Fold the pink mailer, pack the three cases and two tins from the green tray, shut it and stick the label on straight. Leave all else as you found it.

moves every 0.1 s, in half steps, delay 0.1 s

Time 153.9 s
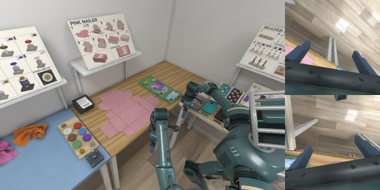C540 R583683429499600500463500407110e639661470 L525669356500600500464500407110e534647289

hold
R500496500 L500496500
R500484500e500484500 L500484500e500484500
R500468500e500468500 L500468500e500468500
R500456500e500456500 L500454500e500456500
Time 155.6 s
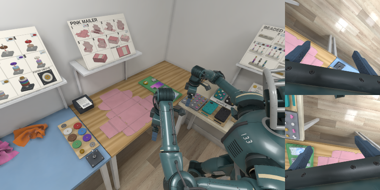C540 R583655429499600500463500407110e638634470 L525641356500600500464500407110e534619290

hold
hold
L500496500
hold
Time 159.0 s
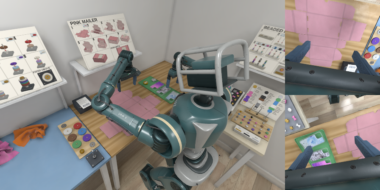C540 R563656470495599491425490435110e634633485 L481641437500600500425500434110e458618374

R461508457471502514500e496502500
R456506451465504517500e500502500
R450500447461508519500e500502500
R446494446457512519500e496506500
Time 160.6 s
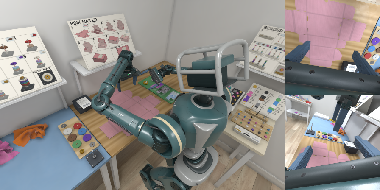C540 R507642460416513447449450570110e629637486 L481641437500600500425500434110e458618374

R442506620433570489500e488498503
R450492616429568489500e482496503
R462488609427566491500e480490505
R473500602425564489500e478488506
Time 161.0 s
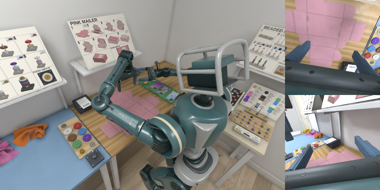C540 R495642484401504490490496599110e626637486 L481641437500600500425500434110e458618374

R487520595425562485500
R500538584426562481500
R513554571430560479500
R524566554434556477500
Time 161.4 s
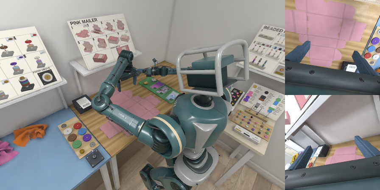C540 R494648503406520529535545582110e622634487 L481641437500600500425500434110e458618374

R535570538436554473500
R542572521440554470500
R547568509442552470500
R546564497442552472500
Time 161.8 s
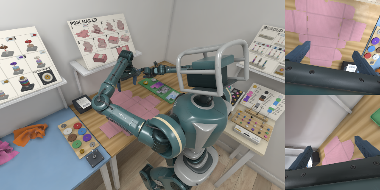C540 R501663510429554545570563535110e617631488 L481641437500600500425500434110e458618374

R546566495444552470500
R544574497444552470500
R540578499448550470500
R538572493452546471500
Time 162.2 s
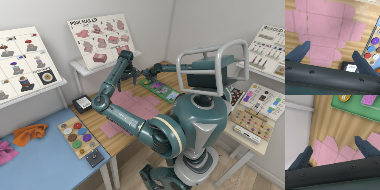C540 R511677509460583538584550480110e610631488 L481641437500600500425500434110e458618374

R533558484458540473500
R530546478462536477500
R526538476466530478500
R522530476472526480500
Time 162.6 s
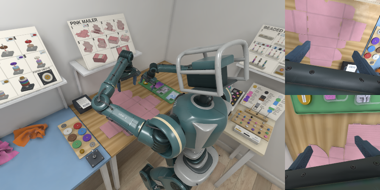C540 R518689506485597518580523445110e602634488 L481641437500600500425500434110e458618374

R518522477477522484500
R513516479481516487500
R509512485485512489500
R505506490489508493500
